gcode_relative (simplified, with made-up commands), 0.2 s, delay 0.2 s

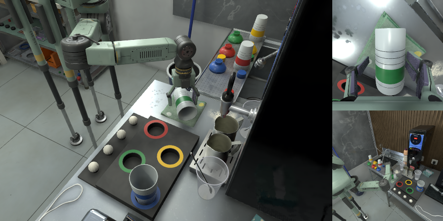R 720 -58 844, 7 -8 -99, 74 68 0, 92. Base. Camera 1066 -710 1578, -37 57 -73, 84 55 0

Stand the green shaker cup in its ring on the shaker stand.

G91 G1 X3.4 Y-3.6 Z-0.8 A6.1 B5.7 C0.4 S91.9
